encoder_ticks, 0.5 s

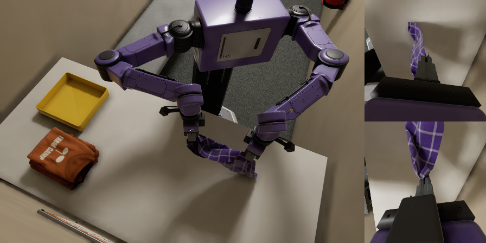R joints 86 76 108 125 -51 -113 8, 440 -278 280, 18 6 -98, 97 -21 16, 2. L joints 101 -1 85 63 -50 -101 -41, 549 -88 264, 9 -7 -99, 69 -72 12, 3. Torso joints 777. Base. Camera 812 -414 1093, -47 12 -87, 21 98 2
3024,2908,3273,3467,1463,760,2137,2,3195,2041,3015,2770,1484,894,1582,3,777,0,0,2048

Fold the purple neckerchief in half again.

3149,2785,3243,3347,1550,599,2310,5,3283,2074,3008,2730,1541,878,1683,5,777,0,0,2048
